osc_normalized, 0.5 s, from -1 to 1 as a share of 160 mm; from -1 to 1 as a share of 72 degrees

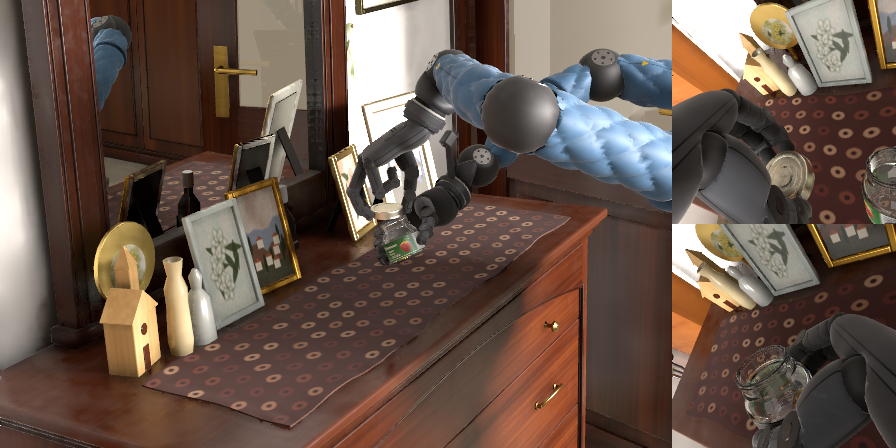R 542 250 120, -32 90 -29, 89 19 -41, 51, tips 18 14 124, 27 81 125, 6 81 125, -14 43 56. L 527 322 207, -2 -2 -100, -76 -65 3, 42, tips 17 -19 124, 26 -77 124, 6 -78 124, -14 -42 56. Camera -296 1724 688, 52 -80 -30, -84 -53 -5

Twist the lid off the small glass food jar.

[0.072, -0.272, -0.033, 0.033, 0.271, -0.079, 0.24, -0.009, -0.001, 0.001, 0.000, 0.000, 0.000, 0.000, 0.000, 0.000, 0.000, 0.000, 0.000, -0.045, 0.165, -0.096, 0.006, -0.008, -0.269, 0.45, 0.000, 0.000, 0.000, 0.000, 0.000, 0.000, 0.000, 0.000, 0.000, 0.000, 0.000, 0.000]
